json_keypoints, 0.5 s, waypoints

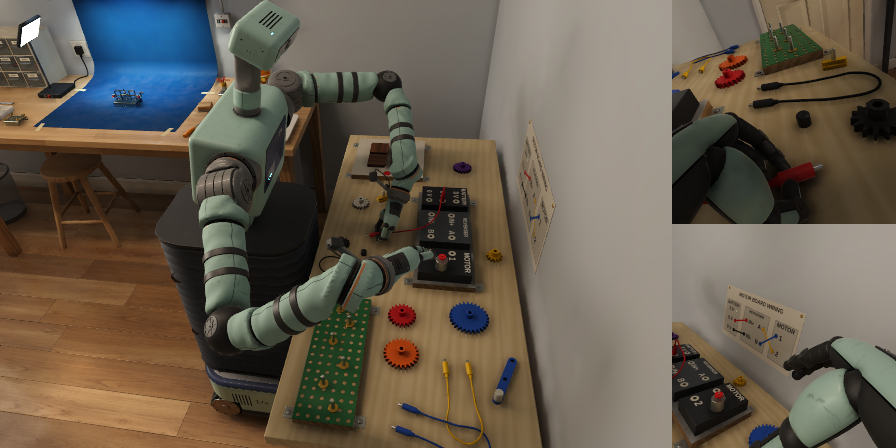R 471 -368 256, -2 62 -78, 88 39 28, 81, tips 13 -10 103, 18 89 104, 3 90 105. L 384 -18 4, -46 -11 -88, -23 97 0, 2, tips 15 -27 90, 16 -47 91, 5 -37 58. Base. Camera 494 -1025 907, -17 75 -64, 98 17 -6
{"right": {"points": [474.4, -443.1, 349.8, 427.3, -387.8, 241.9, 515.7, -349.0, 270.0], "thumb": [12.6, -10.3, 103.3], "index": [17.8, 89.0, 104.3], "middle": [3.4, 89.6, 105.3]}, "left": {"points": [439.5, -5.0, 109.8, 381.5, -7.7, 4.2, 386.6, -28.8, 4.2], "thumb": [14.6, -27.4, 89.8], "index": [15.8, -46.6, 91.2], "middle": [5.5, -36.8, 57.6]}, "base": [0.0, 0.0, 0.000]}

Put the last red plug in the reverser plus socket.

{"right": {"points": [474.3, -442.7, 350.2, 427.2, -387.8, 242.0, 515.7, -349.0, 270.0]}, "left": {"points": [432.7, -7.2, 190.0, 393.7, -5.9, 76.1, 398.7, -25.2, 75.9], "thumb": [16.6, -38.4, 85.8], "index": [17.6, -36.8, 86.0], "middle": [5.5, -36.8, 54.6]}}
